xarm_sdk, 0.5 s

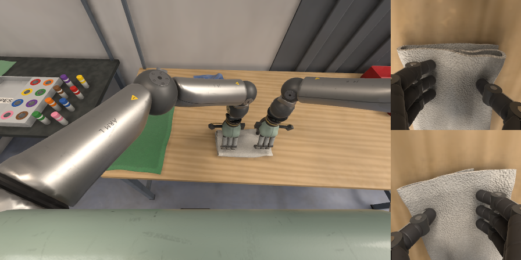R 499 -310 832, 0 0 -100, -100 4 0, 55, tips 0 -37 145, 23 35 147, 0 36 147, -23 36 147. L 497 -153 830, -1 0 -100, 100 -5 -1, 55, tips 0 37 145, 23 -35 147, 0 -35 147, -23 -36 147. Base. Head 0 57. Camera 125 -3 1498, 54 0 -84, 0 -100 0
right.set_servo_cartesian([498.8, -309.9, 831.6, -179.9, 0.2, -92.3])
right.set_gripper_position(370)
right.move_thumb(0.0, -37.0, 144.8)
right.move_index(23.0, 35.4, 146.6)
right.move_middle(0.0, 35.6, 146.7)
right.move_ring(-23.0, 35.6, 146.7)
left.set_servo_cartesian([496.8, -152.6, 830.3, -179.7, 0.0, 87.3])
left.set_gripper_position(372)
left.move_thumb(0.0, 37.3, 144.7)
left.move_index(23.0, -35.5, 146.7)
left.move_middle(0.0, -35.5, 146.6)
left.move_ring(-23.0, -35.5, 146.8)
base.move(0.0, 0.0, 0.0)
head.move(0.0, 57.3)

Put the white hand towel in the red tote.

right.set_servo_cartesian([498.8, -309.7, 827.0, -179.9, 0.2, -92.3])
right.set_gripper_position(374)
right.move_thumb(0.0, -37.6, 144.9)
right.move_index(23.0, 35.7, 146.6)
right.move_middle(0.0, 36.1, 146.7)
right.move_ring(-23.0, 35.9, 146.7)
left.set_servo_cartesian([497.3, -152.5, 826.9, -179.7, 0.0, 87.3])
left.set_gripper_position(375)
left.move_thumb(0.0, 38.0, 144.8)
left.move_index(23.0, -35.8, 146.7)
left.move_middle(0.0, -35.8, 146.6)
left.move_ring(-23.0, -35.8, 146.8)
